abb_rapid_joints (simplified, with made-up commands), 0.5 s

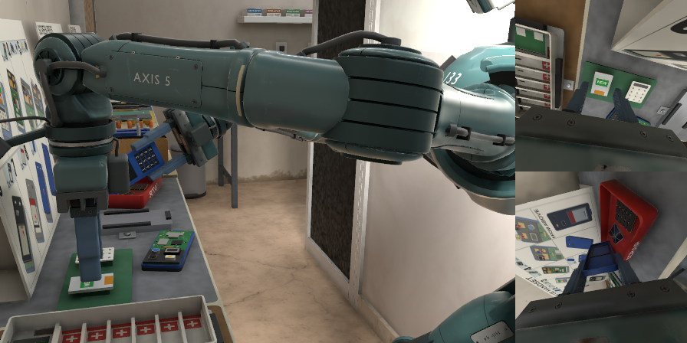R joints 70 -2 -62 69 -122 40 -83, 597 206 69, 47 79 -39, -28 -28 -92, 49. L joints 125 70 -123 76 100 -94 40, 454 522 44, 0 0 -100, 61 -79 -1, 46. Torso joints 253. Base. Camera 86 934 286, 37 -89 -26, -92 -39 1
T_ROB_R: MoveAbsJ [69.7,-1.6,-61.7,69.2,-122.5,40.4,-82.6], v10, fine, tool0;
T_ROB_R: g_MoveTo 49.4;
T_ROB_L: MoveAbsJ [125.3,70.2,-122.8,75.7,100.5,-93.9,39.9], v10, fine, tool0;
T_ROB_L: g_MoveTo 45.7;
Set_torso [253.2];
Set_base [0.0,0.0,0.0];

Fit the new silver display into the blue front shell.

T_ROB_R: MoveAbsJ [75.8,4.8,-75.0,77.6,-133.5,31.4,-108.0], v150, fine, tool0;
T_ROB_R: g_MoveTo 37.0;
Set_base [-0.1,0.1,0.0];
